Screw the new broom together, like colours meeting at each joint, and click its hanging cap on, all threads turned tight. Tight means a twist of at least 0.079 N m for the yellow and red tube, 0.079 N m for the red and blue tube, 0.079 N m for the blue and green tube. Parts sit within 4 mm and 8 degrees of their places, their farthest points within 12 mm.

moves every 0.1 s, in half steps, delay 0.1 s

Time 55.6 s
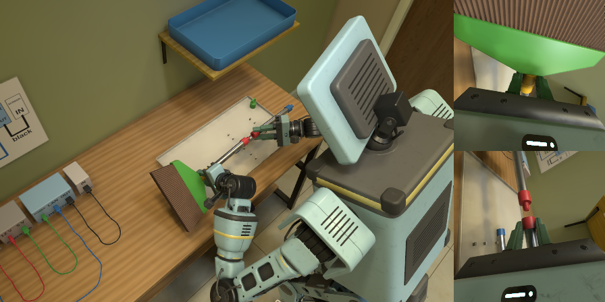C554 R540783476402521500480405524025e668786490 L493782428445563555455422544026e519787331

R487496482
R483498480500502500500
R484500483
R485500486496500496500e478502500
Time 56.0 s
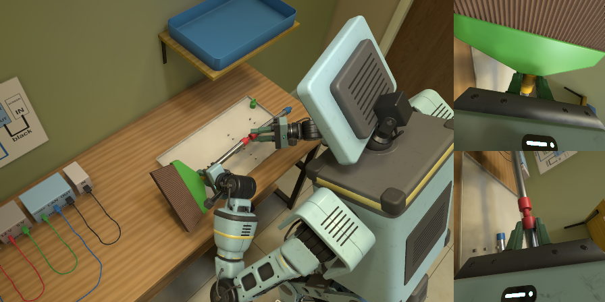C554 R537782472402520502481405525025e664789486 L493782428445563555455422544026e519787331

R488498487480498481500e469480527
R493498487462498465500e456464547
R495500488452496453500
R496502489450494453500
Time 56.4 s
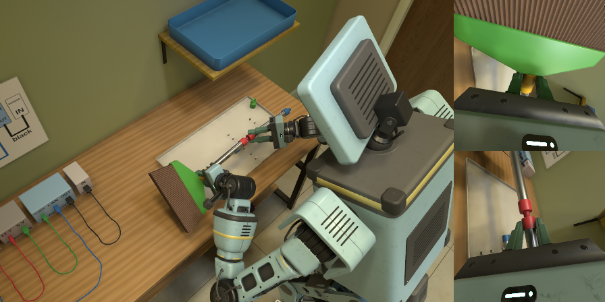C554 R536782472406533500469413538025e659785491 L492782427444563554455422544026e519786330

R500498491460496464500
R504496496475496479500
R506498496487496491500
R504498500495498497500
